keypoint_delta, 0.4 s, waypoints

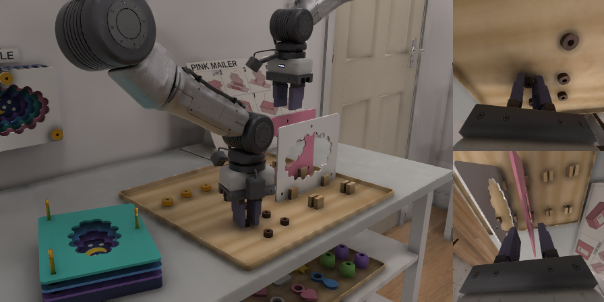R 143 198 1026, 0 100 0, -68 0 74, 34. L 39 379 793, 0 100 0, 92 0 39, 18. Base. Camera 400, 0 29 96, 100 0 0

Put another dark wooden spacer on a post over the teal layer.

R500500500498500503504500497 L499497499486499495519499509 B500500500
